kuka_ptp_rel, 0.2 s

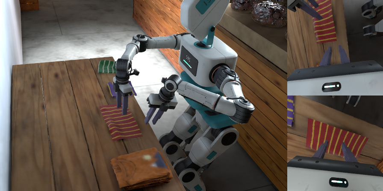R joints 96 -3 -93 57 -83 91 51, 523 46 866, 0 0 -100, -16 99 0, 59. L joints 107 71 -95 118 -79 76 -45, 440 252 921, 24 -27 -93, -97 0 -25, 30. Torso joints 262. Base. Camera 929 1431 1864, -30 -79 -53, -95 32 6

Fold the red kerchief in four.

R: PTP_REL {A1 -1.76, A2 -2.08, A3 -1.02, A4 -3.70, A5 -0.47, A6 -1.20, A7 4.99}
R: GRIP(63.9)
